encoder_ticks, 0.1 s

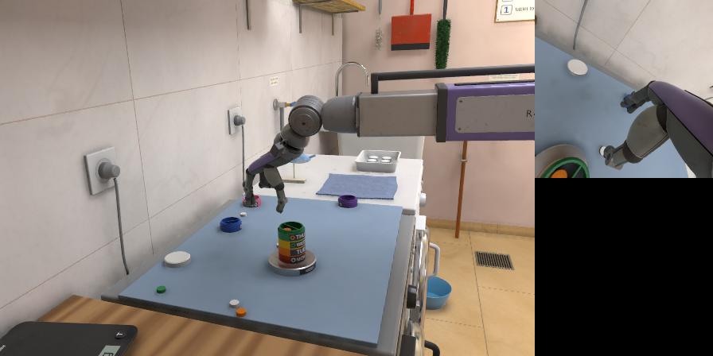R joints -19 88 117 -15 -54 25, 724 211 977, -1 0 -100, 100 -1 -1, 69, tips 15 5 122, 24 90 123, 6 88 123, -9 32 79, -18 32 70. Torso joints 699. Base. Camera 162 930 1307, 58 -76 -28, -80 -60 -4
1829,3050,117,1881,1431,2333,69,15,5,122,24,90,123,6,88,123,-9,32,79,-18,32,70,699,0,0,2048

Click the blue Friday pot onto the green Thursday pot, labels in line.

1872,3034,155,1953,1475,2208,66,15,7,122,24,87,123,6,87,123,-9,32,78,-18,32,70,699,0,0,2048
